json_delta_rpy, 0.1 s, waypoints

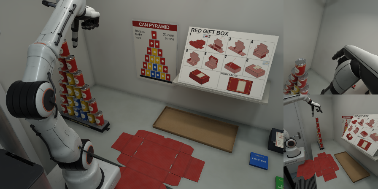R 495 221 641, 18 36 -92, 95 18 26, 99, tips 21 -16 175, 22 148 176, 9 62 105, -14 57 94, -30 55 85. Base. Camera -332 -517 1011, 72 38 -58, 42 -90 -6

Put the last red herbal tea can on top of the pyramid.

{"done": true}
